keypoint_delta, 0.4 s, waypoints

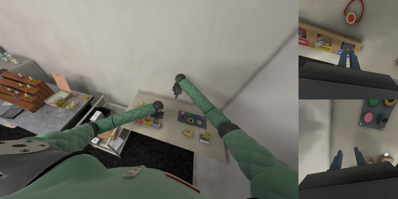R 265 734 686, 0 100 0, 9 0 -100, 36. L 66 825 462, 0 100 0, 97 0 -23, 10. Base. Camera 905, 0 76 65, 100 0 0

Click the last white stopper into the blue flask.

R500501501501499500501499500 L499506500490500504510500498 B500500500
